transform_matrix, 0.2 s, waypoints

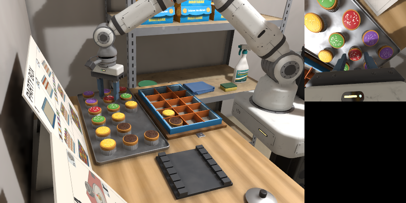R 676 -145 825, -1 0 -100, 78 -63 0, 53. Base. Camera 760 723 1250, -25 -85 -46, -96 27 2
matrix: 0.627 0.779 -0.005 0.676 0.779 -0.627 -0.004 -0.145 -0.007 -0.001 -1.000 0.825; gripper: 0.053
base: 0.000 0.000 0.000

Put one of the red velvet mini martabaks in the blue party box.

matrix: 0.626 0.779 -0.003 0.676 0.779 -0.626 -0.005 -0.145 -0.006 0.000 -1.000 0.816
